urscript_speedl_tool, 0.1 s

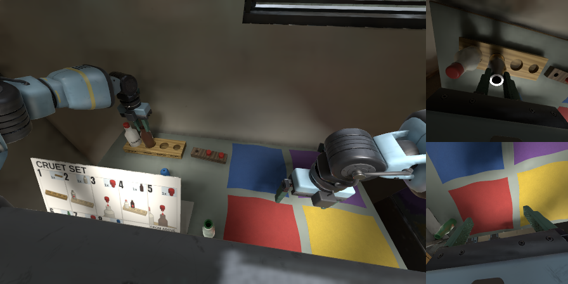R 241 425 166, 0 100 0, 99 0 -14, 110. L -308 470 507, 1 100 0, 99 -1 -14, 27. Base. Head 8 48. Camera 1407, 0 74 67, 100 0 0

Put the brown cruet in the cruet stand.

speedl(in_tool([0.000, 0.000, 0.000, 0.00, 0.00, 0.00]), a=5) # right
rq_move(0) # right
speedl(in_tool([0.000, -0.001, 0.030, 0.00, 0.00, 0.00]), a=5) # left
rq_move(205) # left
set_base([0.000, 0.000, 0.00])
set_head([0.00, 0.00])
